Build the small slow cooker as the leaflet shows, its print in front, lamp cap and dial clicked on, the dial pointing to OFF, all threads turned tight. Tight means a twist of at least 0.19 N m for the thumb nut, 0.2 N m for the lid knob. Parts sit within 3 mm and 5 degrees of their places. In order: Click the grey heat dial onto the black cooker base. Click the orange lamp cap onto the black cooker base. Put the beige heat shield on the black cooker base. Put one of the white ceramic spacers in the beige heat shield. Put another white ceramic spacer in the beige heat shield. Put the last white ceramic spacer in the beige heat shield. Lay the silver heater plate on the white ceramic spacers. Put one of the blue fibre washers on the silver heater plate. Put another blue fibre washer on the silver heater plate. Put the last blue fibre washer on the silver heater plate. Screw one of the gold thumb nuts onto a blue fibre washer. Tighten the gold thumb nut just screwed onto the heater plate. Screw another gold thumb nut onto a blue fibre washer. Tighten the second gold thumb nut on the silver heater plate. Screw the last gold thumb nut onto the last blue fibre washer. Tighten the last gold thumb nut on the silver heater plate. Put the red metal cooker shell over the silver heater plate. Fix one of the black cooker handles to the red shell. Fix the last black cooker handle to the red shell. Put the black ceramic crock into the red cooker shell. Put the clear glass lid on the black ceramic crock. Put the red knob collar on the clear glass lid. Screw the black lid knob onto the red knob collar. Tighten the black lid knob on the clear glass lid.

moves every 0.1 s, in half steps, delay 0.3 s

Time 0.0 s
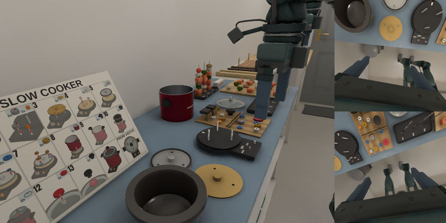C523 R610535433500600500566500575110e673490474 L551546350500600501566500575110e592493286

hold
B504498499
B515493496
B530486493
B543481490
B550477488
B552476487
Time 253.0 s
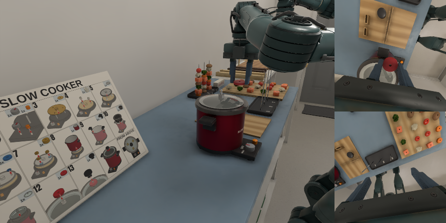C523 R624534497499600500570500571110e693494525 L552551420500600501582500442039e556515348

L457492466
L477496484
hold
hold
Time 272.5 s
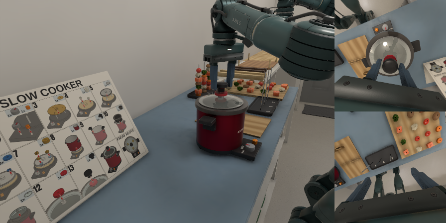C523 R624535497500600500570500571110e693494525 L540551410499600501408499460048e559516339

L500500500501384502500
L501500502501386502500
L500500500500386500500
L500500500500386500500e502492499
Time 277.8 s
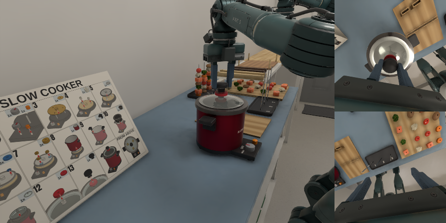C523 R624535497499600500570500571110e693494525 L540551410500600501600500495038e560515339

L499506498498614501500
L499506498498614501500
L499508498498614501500
L497508499500614500500
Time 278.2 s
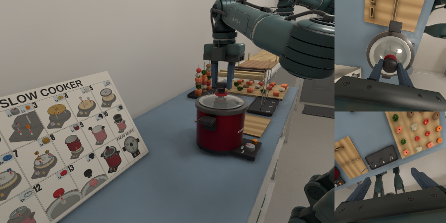C523 R624535497499600500570500571110e693494525 L540551410499600500563501423038e559515339

L497508499500614500500
L497508499500614500500e502498499
L497508499498616501500e502494496
L497508499498614501500
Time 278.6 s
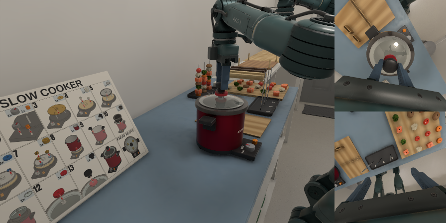C523 R624535497499600500570500571110e693494525 L540551410499600501477500403038e559516339

L498508501497606499500
L498508501497570499500
hold
hold
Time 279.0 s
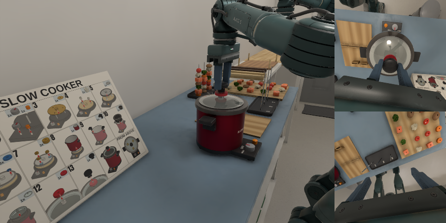C523 R624535497499600500570500571110e693494525 L540551410499600501419500442038e560516339

hold
L498504501500500500510
L498502501500500500509
hold
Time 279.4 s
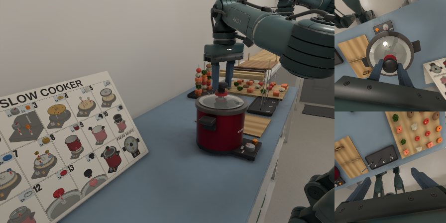C523 R624535497499600500570500571110e693494525 L540551410499600501408499460038e559516339

L500498500498492501500
L500498500498454501500
L500500500501412502500
L500500500501390502500
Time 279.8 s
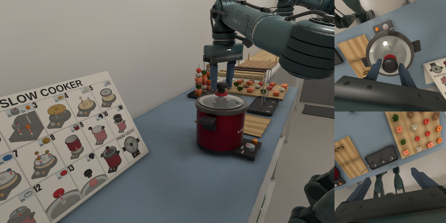C523 R624535497500600500570500571110e693494525 L540552410499600500409499459047e559516339

L499500498500386500500
L500500500500386500500e502494499
L500502500501384502500
L500500500501384502500
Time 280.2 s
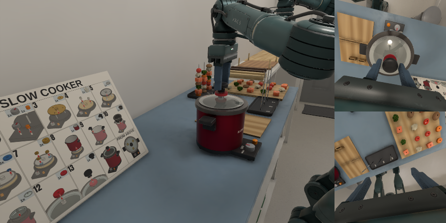C523 R624535497500600500570500571110e693494525 L540551410499600500458500409047e559516339

L500500500500386500500
L500500500500386500500
L500500500501386502500
L500500500501386502500e502494496
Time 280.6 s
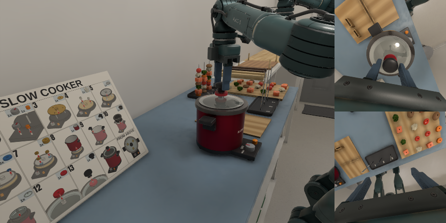C523 R624535497500600500570500571110e693494525 L540552410499600500549500413047e559516339

L500500500503386501500
L500500500502386499500
L500500500500384500500
L500500500500384500500
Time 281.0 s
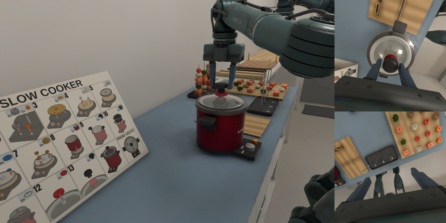C523 R624535497500600500570500571110e693494525 L540552410498600501594502467047e560515339

L500500500500386500500
L500500500500386500500
L500500500501386502500e502494499
L500500500501386502500
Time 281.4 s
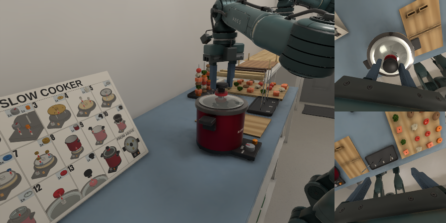C523 R624535497500600500570500571110e693494525 L540552410499600500587501548047e559515339

L500500500501386502500
L500500500500386500500
L500500500502384499500
L500500500503384501500
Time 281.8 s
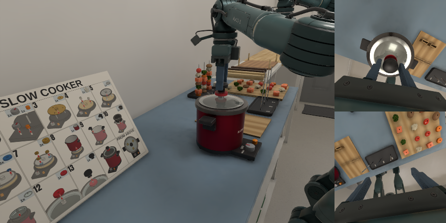C523 R624535497500600500570500571110e693494525 L540552410499600500523500597047e560515339

L500500500501384502500e502496499
L500500500500386500500
L500500500500386500500
L502502499500386500500
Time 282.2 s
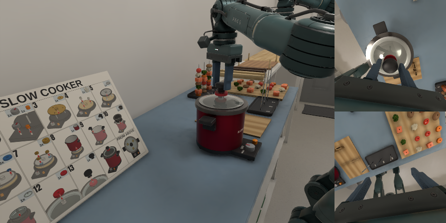C523 R624535497500600500570500571110e693494525 L540552410499600500443499582047e560515339

L502500499501392502500e502494499
L500500500501432502500
L500500500500474500500
hold
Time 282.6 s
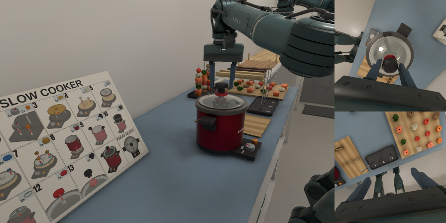C523 R624535497500600500570500571110e693494525 L540552410499600500401499515047e560515339

hold
L500500500500500500460
L500500500500500500460
L500500500500500500460
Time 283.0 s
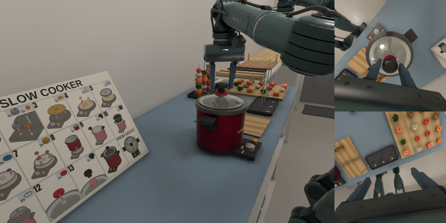C523 R624535497500600500570500571110e693494525 L540552410499600500400499503047e560514339

L500500500500502500490
L500500500500510500490
L500502500500550500490
L500502500500594500490
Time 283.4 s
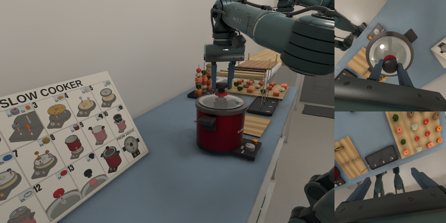C523 R624535497500600500570500571110e693494525 L540552410499600500400499504038e560514339

L500504500499618498500
L500506500499622498500
L500506500499618498500
L500506500499616498500e502494499
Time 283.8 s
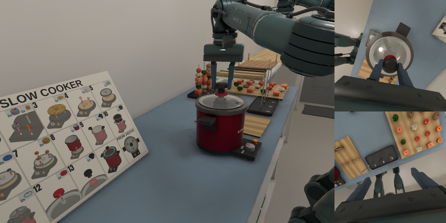C523 R624535497500600500570500571110e693494525 L540552410499600500418499557038e560515339

L500506500497614499500
L500506500497614499500
L502506499497614499500
L502506499497614499500
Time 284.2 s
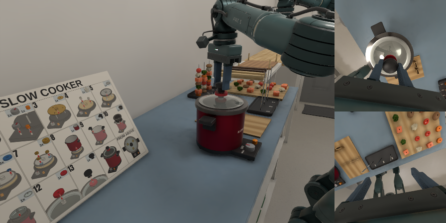C523 R624535497499600500570500571110e693494525 L540552410498600501488499599038e560514338

L502506499497614499500
L502506499496614501500
L502506499496614501500
L499506498496614501500e499496506
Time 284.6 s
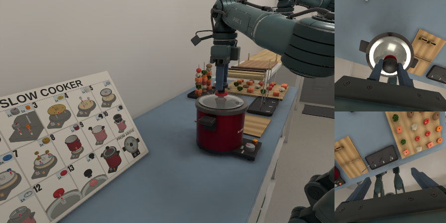C523 R624535497500600500570500571110e693494525 L540552410499600502565499576038e560515338

L499506498497614502500
L499506498498612501500
L499506498498614501500
L499506498498614501500
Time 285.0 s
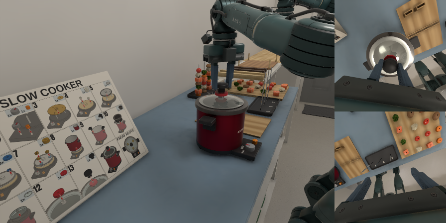C523 R624535497499600500570500571110e693494525 L540552410500600501600500504038e560515339

L499506498498614501500
L497506499498612501500e502498496
L497506499500614500500
L497506499500614500500
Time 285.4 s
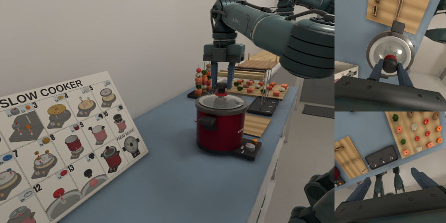C523 R624535497499600500570500571110e693494525 L540552410499600500571501429038e559516339

L497506499500614500500
L497506499500612500500
L497506499500614500500
L498506501500614500500e501496502
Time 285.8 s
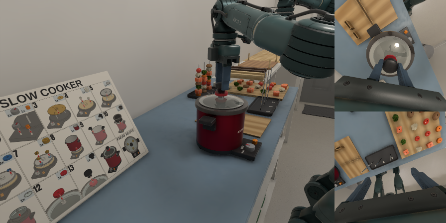C523 R624535497499600500570500571110e693494525 L540552410499600500496500400038e559516339

L498506501498614501500
L498506501497606499500
L498506501497568499500
L498506501500526500500
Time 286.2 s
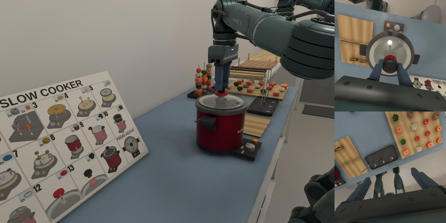C523 R624535497499600500570500571110e693494525 L540552410499600501424500435038e560516339

hold
hold
L498504501500500500510
L498502501
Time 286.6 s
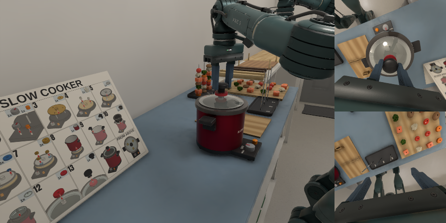C523 R624535497499600500570500571110e693494525 L540552410499600500408499461038e559516339

L498500501
L500498500500490500500
L500498500501452502500
L500500500501412502500
